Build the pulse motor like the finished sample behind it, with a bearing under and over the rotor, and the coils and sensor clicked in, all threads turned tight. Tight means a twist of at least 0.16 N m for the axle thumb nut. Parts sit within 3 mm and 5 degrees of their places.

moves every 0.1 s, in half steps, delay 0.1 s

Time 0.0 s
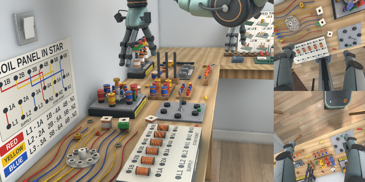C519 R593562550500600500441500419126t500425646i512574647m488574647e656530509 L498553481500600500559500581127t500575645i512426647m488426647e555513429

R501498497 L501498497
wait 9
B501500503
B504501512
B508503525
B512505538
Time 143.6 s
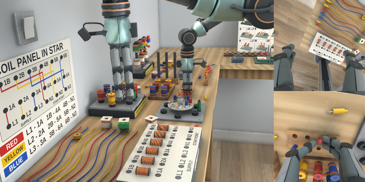C519 R549615580500600500489500401014t500484645i512515647m488515646e616514579 L487553415500600500487500599127t500575645i512426647m488426647e565513416

Rt500505500i500495500m500496500
Rt500502500i500499499m500496500
Rt500499500i500500499m500496500
Rm500496500
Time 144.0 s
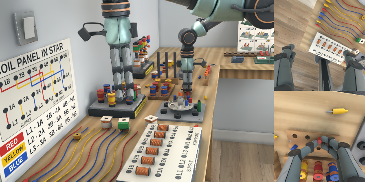C519 R549615580500600500489500401006t500489646i512512647m488510646e616514579 L487553415500600500487500599127t500575645i512426647m488426647e565513416

Rm500496501
Rm500496500
Rt500504498i500498499m500499499
Rt500507498i500495499m500498498
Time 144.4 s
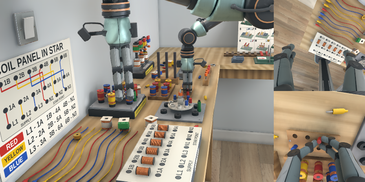C519 R549615580500600500489500401006t500487646i512513646m488506647e616514579 L487553415500600500487500599127t500575645i512426647m488426647e565513416

Rt500507497i500495498
R502494499t500505498
R501486497i500493498
R495472493500498500500m500499500
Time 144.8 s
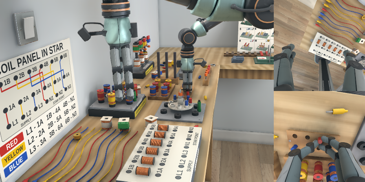C519 R549615580500600500489500401001t500490644i512513646m488504645e616514579 L487553415500600500487500599127t500575645i512426647m488426647e565513416

R485460484498496501500
R468450470497494499500
R449448454497494499500
R433448441497492499500
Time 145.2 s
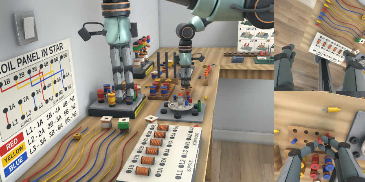C519 R545607577500600499492499400000t500490644i512512647m488504645e615511582 L487553415500600500487500599127t500575645i512426647m488426647e565513416

R428452432497492499500
R432460426497492499500
R441470418497492499500
R457482409497492499500
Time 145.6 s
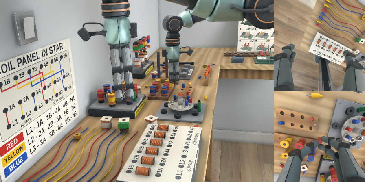C519 R530598564501600497497497400000t500490644i512512647m488503645e607519574 L487553415500600500486500599127t500575645i512426647m488426647e565513416

R478492401497492499500
R494506405497492499500
R501518416497492499500
R503524436497494499500t500503500i500492497
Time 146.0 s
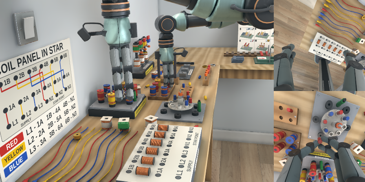C519 R524597544503600495503495400000t500490644i512512647m488503645e602530557 L487553415500600500487500599127t500575645i512426647m488426647e565513417

R502522461
R502516484500498500500
R500506496t500505498m500499500
hold
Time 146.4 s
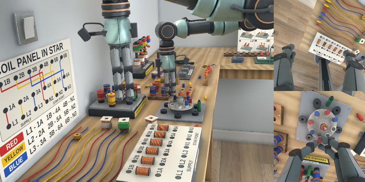C519 R524601534504600494507494400001t500490646i512512647m488503645e601534547 L487553414500600500487500599127t500575645i512426647m488426647e565513417

hold
hold
R502504499
R502510499503500501500
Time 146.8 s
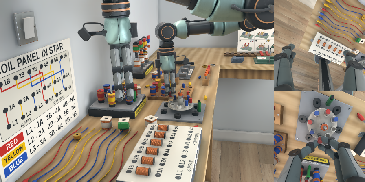C519 R524602534503600494507494400000t500490645i512512647m488503645e601534547 L487553415500600500487500599127t500575645i512426647m488426647e565513417

R502516499
R502518499
R502516499
R502514499
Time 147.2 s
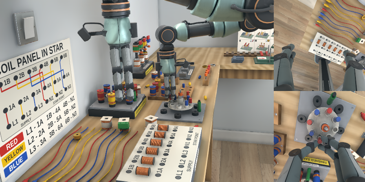C519 R524605534503600495507495400000t500490645i512512647m488503645e601534545 L487553415500600500486500599127t500575645i512426647m488426647e565513417

hold
hold
hold
hold
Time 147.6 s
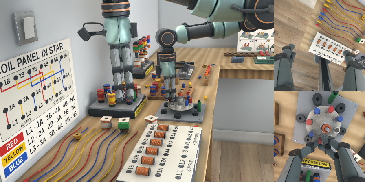C519 R524607534503600495507495400000t500490645i512512647m488503645e600534545 L487553415500600500486500599127t500575645i512426647m488426647e565513417

Rt500502499i500496498
Rt500499500i500499500
Rt500498500i500501500m500502500
Rt500497500i500503500m500503500
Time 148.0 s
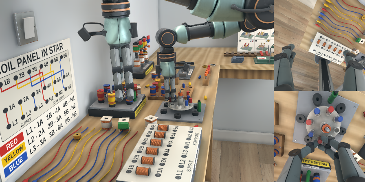C519 R524607534503600495507495400001t500489645i512512647m488503645e601534545 L487553415500600500487500599127t500575645i512426647m488426647e565513417

Rt500497500i500504500m500505500
Rt500495500i500505500m500510501
Ri500502500m500510501
Rm500508501
